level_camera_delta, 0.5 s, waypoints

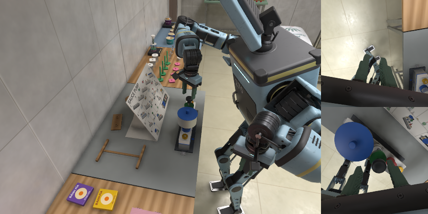R 127 644 866, -1 100 0, -64 -1 77, 52. L 279 640 418, 0 100 0, -81 -1 58, 22. Base. Camera 916, -2 64 77, 100 3 0

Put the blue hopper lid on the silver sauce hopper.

R508487569500500500500 L500500500 B500500500
